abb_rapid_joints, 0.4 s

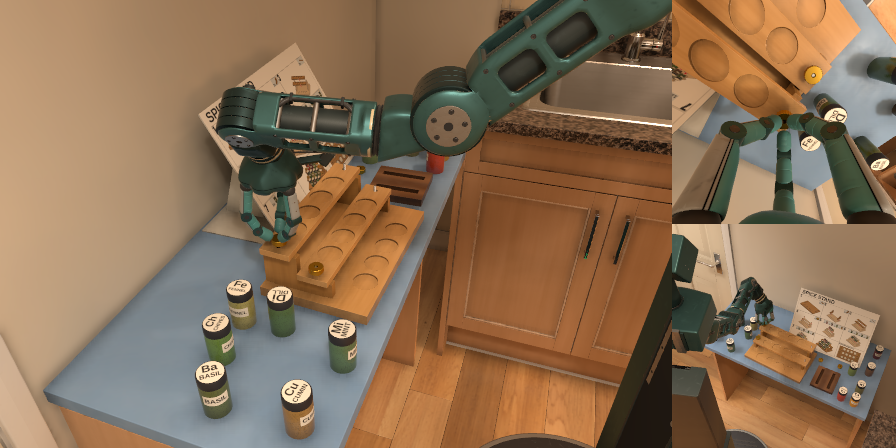R joints 8 40 53 -40 -96 -88, 571 -138 135, 0 0 -100, 23 97 0, 10, tips 0 -12 152, 12 7 153, -13 8 153. Torso joints 829. Base. Camera 446 626 680, 3 -82 -57, -100 -2 -3
MoveAbsJ [7.8,40.4,53.1,-39.9,-96.2,-88.2], vmax, fine, tool0;
g_MoveTo 10.4;
Set_thumb [0.0,-12.1,152.5];
Set_index [11.6,6.7,152.7];
Set_middle [-13.1,7.6,153.1];
Set_torso [828.8];
Set_base [0.0,0.0,0.0];

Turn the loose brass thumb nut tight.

MoveAbsJ [10.3,28.5,74.8,-27.2,-73.8,-136.4], vmax, fine, tool0;
g_MoveTo 11.8;
Set_thumb [0.0,-12.0,152.5];
Set_index [13.1,7.8,153.7];
Set_middle [-13.6,7.3,153.2];
Set_base [0.1,0.0,0.0];
